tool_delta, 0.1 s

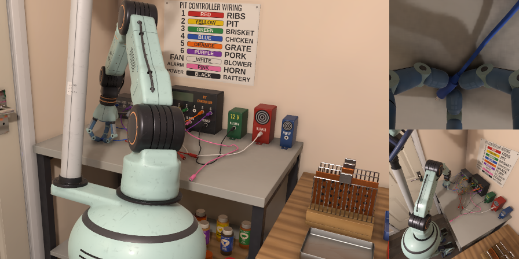R -331 528 1490, -16 99 1, -7 0 -100, 14, tips 0 -15 133, 12 7 132, -13 8 133. Base. Camera 529, 1 30 95, 100 -4 0

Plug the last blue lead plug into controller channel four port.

R500500501500500500497t500501499i497498499m502499498 B500500500
